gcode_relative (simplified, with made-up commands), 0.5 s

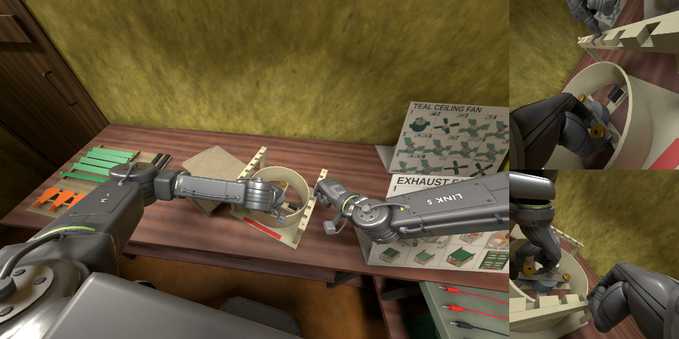R 467 -93 947, 30 18 -94, 82 45 35, 0, tips 18 37 68, 14 44 106, 5 37 63, -9 34 55, -19 32 50. L 452 39 864, 2 7 -100, -93 36 1, 12, tips 12 -21 104, 13 -54 105, 5 -38 52, -9 -35 47, -18 -35 43. Base. Head 14 49. Camera 127 19 1415, 64 16 -75, 24 -97 0

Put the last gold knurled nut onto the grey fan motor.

T1 M100 (index) -0.1 -1.0 0.0
T2 G91 G1 X-2.5 Y0.6 Z-0.1 A0.0 B0.2 C-39.1 S0.0
